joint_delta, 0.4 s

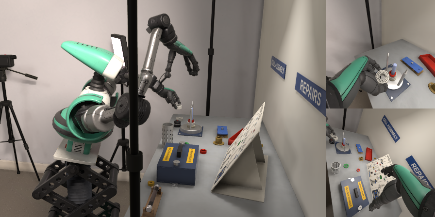R joints 127 51 -48 90 -85 115 -159, 435 -244 423, 0 -1 -100, 91 42 0, 96, tips 15 -12 123, 21 106 124, 4 106 125, -13 107 122, -28 104 102. L joints 136 72 -109 138 58 -90 137, 500 239 156, 50 -28 -82, -49 -87 0, 26, tips 15 -19 124, 15 -74 125, 6 -45 64, -10 -41 58, -22 -41 52. Torso joints 173. Base. Camera 253 -1455 629, 9 96 -28, 100 -9 1

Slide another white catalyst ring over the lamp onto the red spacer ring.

R499501500501500500500500 L514404500409542412596485t500494499i501507499m500500500r500500500l500500500 B500500500
